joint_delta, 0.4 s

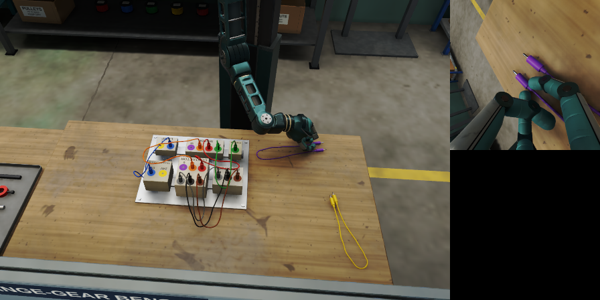R joints -49 1 67 86 -72 70, 144 373 858, -36 53 -77, 43 -64 -64, 23, tips 0 30 107, 13 7 152, -13 7 152. Torso joints 825. Base. Camera 1070 438 1866, -58 -27 -77, -42 91 0

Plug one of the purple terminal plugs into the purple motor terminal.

R498503489503502491505t500500500i504502503m498501502 B500500500
